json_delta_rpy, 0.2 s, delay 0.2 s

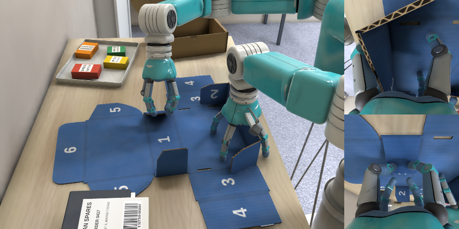R 564 -136 51, 6 34 -94, -66 72 22, 34, tips 0 -24 123, 27 0 124, 0 24 123, -24 0 123. L 404 -20 16, -2 -1 -100, 76 65 -3, 124, tips 0 67 124, 71 0 123, 0 -70 123, -64 0 125. Base. Camera 698 552 573, -18 -77 -61, -97 23 0

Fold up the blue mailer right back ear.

{"right": {"position": {"x": -0.2, "y": 0.4, "z": -1.0}}, "left": {"position": {"x": -0.6, "y": 0.7, "z": -0.7}, "grip": 1.00, "ring": {"ring_x": -1.3, "ring_y": 0.0, "ring_z": -1.4}}}
